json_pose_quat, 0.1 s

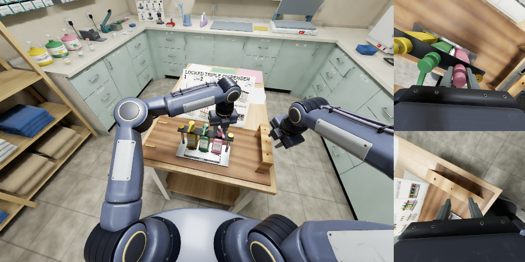R 398 -315 205, 29 -10 -95, -91 -32 -24, 42. L 464 -99 173, 0 0 -100, 16 -99 0, 31. Base. Camera 50 0 673, 64 1 -77, 1 -100 0
{"right": {"position": [0.398, -0.315, 0.205], "rotation": [0.043, -0.800, 0.580, -0.149], "gripper": 0.042}, "left": {"position": [0.464, -0.099, 0.173], "rotation": [0.002, -0.997, -0.080, 0.001], "gripper": 0.031}, "base": [0.000, 0.000, 0.000]}

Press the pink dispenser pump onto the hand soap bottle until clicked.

{"left": {"position": [0.464, -0.099, 0.171], "rotation": [0.002, -0.995, 0.097, 0.002], "gripper": 0.000}}
